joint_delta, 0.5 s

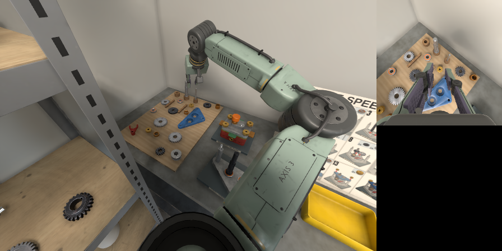R joints 50 109 -76 92 92 -76 34, 860 17 182, 51 12 -85, 21 -98 0, 25. Torso joints 618. Base. Head 3 44. Camera 238 4 492, 72 4 -69, 5 -100 0

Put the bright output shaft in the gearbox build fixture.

R358481436317461524463500 B500500500
